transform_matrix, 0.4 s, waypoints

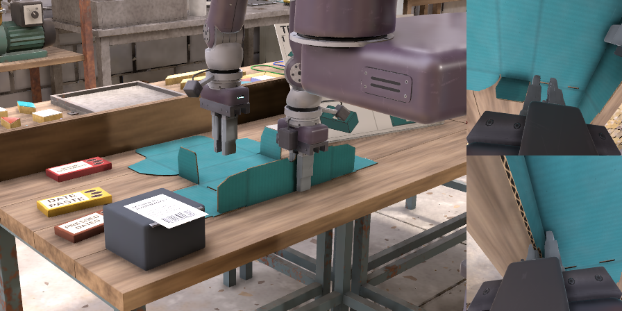R 384 -33 15, 1 0 -100, 100 2 1, 8. L 496 67 79, 0 0 -100, -100 -6 0, 15. Base. Camera -585 819 493, 77 -55 -31, -58 -81 0
right matrix: -0.019 1.000 0.010 0.384 1.000 0.019 0.002 -0.033 0.002 0.010 -1.000 0.015; gripper: 0.008
left matrix: 0.058 -0.998 0.002 0.496 -0.998 -0.058 0.000 0.067 0.001 -0.002 -1.000 0.079; gripper: 0.015
base: 0.000 0.000 0.000

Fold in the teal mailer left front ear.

right matrix: -0.011 1.000 0.000 0.379 1.000 0.011 -0.001 -0.034 -0.001 0.000 -1.000 0.010; gripper: 0.007
left matrix: 0.071 -0.997 -0.004 0.412 -0.997 -0.071 0.001 0.111 -0.002 0.004 -1.000 0.098; gripper: 0.000
